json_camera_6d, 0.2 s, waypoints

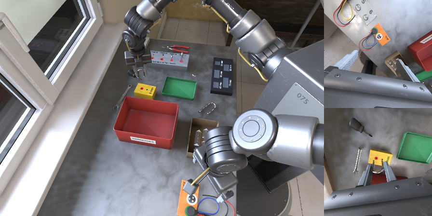R -100 -170 966, 4 56 83, 99 -15 5, 33. L 130 198 570, 4 56 83, -44 -73 51, 110. Camera 846, -4 -56 -83
{"right": {"position": [-0.100, -0.170, 0.966], "rotation": [-0.154, -0.818, 0.555, 0.987, -0.150, 0.053], "gripper": 0.033}, "left": {"position": [0.130, 0.198, 0.570], "rotation": [-0.895, 0.387, -0.222, -0.445, -0.734, 0.514], "gripper": 0.110}}

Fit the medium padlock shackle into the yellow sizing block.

{"right": {"position": [-0.102, -0.153, 0.955], "rotation": [0.020, -0.827, 0.561, 0.999, -0.003, -0.040], "gripper": 0.000}, "left": {"position": [0.130, 0.198, 0.570], "rotation": [-0.895, 0.388, -0.222, -0.445, -0.734, 0.513], "gripper": 0.110}}
